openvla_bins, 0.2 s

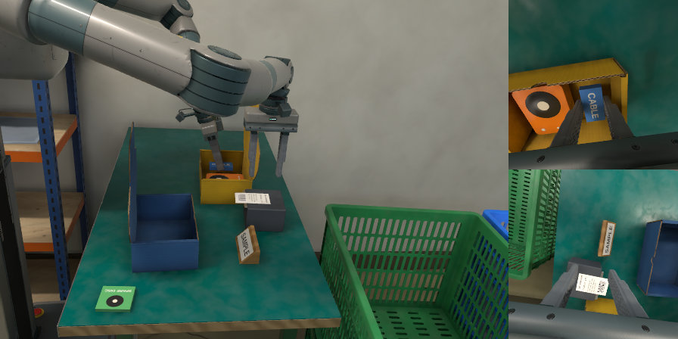R 29 4 1142, -9 90 43, -99 -2 -16, 60. L -119 -20 1512, 21 87 45, -12 -43 89, 39. Base. Camera 695, 9 -90 -43

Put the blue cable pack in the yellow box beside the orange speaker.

128 128 128 128 128 128 119 127 140 133 128 128 128 71 128 128 128
